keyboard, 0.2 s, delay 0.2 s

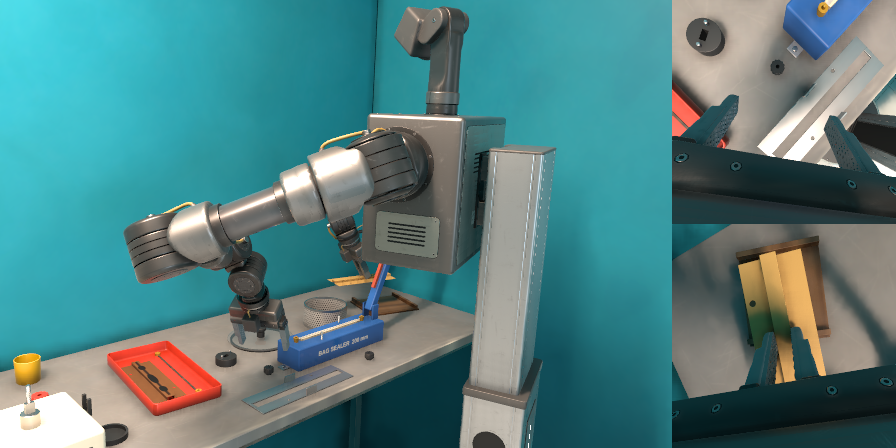R 113 533 1845, 40 88 24, 51 0 -86, 17. L -146 537 1273, 12 90 43, 97 0 -26, 97. Base. Camera 656, 1 20 98, 100 -4 0

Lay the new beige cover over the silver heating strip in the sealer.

R> a23 r9 s49 q2 x5
